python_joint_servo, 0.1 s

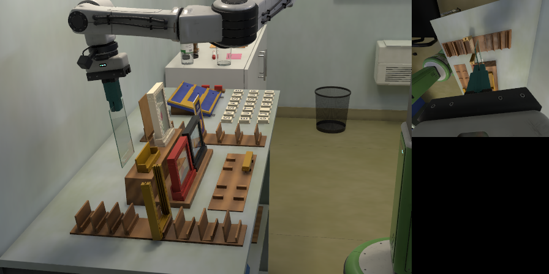R joints -84 81 86 84 -81 -100 88, 706 335 343, -14 0 -99, 99 4 -14, 1. Torso joints 559. Base. Camera 187 1586 778, 21 -91 -37, -98 -22 -3
arm.servo_j([-1.462, 1.421, 1.509, 1.466, -1.413, -1.753, 1.532])
arm.gripper.move(0.001)
torso.move(0.559)
base.move(0.000, 0.000, 0.000)

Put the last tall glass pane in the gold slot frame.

arm.servo_j([-1.570, 1.465, 1.555, 1.596, -1.468, -1.721, 1.503])
arm.gripper.move(0.004)
torso.move(0.554)
